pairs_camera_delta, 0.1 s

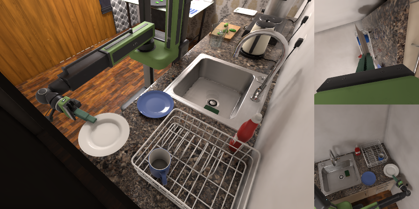R -273 69 662, 90 42 -15, -12 55 83, 4. Camera 1558, -1 -65 -76

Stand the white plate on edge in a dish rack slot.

position x=+0 y=-10 z=-12 rotation rx=-0.4 ry=+0.3 rz=-0.3 grip=-4
